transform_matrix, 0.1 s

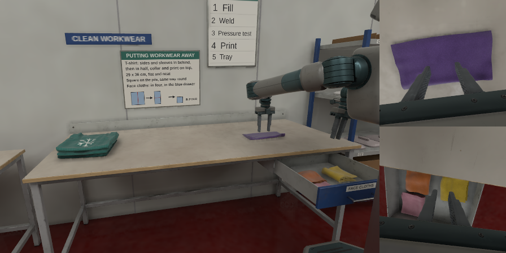R 370 -91 882, 0 20 -98, 0 -98 -20, 29. L 732 162 850, 0 0 -100, 1 -100 0, 62. Base. Camera -725 997 1285, 95 -19 -24, -20 -98 -2
right matrix: 1.000 0.000 0.003 0.370 -0.001 -0.980 0.197 -0.091 0.003 -0.197 -0.980 0.882; gripper: 0.029
left matrix: 1.000 0.007 0.004 0.732 0.007 -1.000 -0.003 0.162 0.004 0.003 -1.000 0.850; gripper: 0.062
base: 0.000 0.000 0.000

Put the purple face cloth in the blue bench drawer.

right matrix: 1.000 0.000 0.001 0.407 -0.001 -0.989 0.147 -0.122 0.001 -0.147 -0.989 0.896
left matrix: 1.000 0.008 0.004 0.732 0.008 -1.000 -0.003 0.162 0.004 0.003 -1.000 0.843
